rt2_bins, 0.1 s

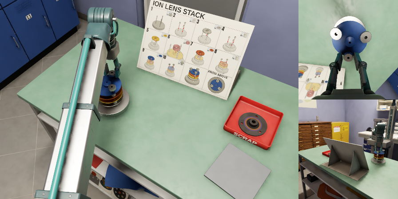R 760 393 144, 0 0 -100, -28 96 0, 34. Camera 273 -124 845, 50 36 -78, 55 -83 -3

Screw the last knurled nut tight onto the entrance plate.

0 128 128 128 128 128 128 199
